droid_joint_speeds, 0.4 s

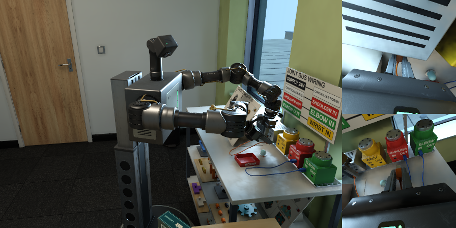R joints 90 1 -97 96 -62 -53 -26, 613 85 956, 77 29 -57, 35 -94 -1, 16. L joints 100 27 -130 62 -66 30 -30, 609 356 852, -13 -6 -99, 41 -91 0, 16. Torso joints 696. Base. Camera 504 -1197 1601, -28 88 -38, 95 30 -2

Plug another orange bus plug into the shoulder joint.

[0.00, 0.00, 0.00, 0.00, 0.00, 0.00, 0.00, 1.00, -0.02, -0.05, -0.04, -0.13, 0.00, 0.07, -0.07, 1.00, 0.000, 0.000, 0.000, 0.000]
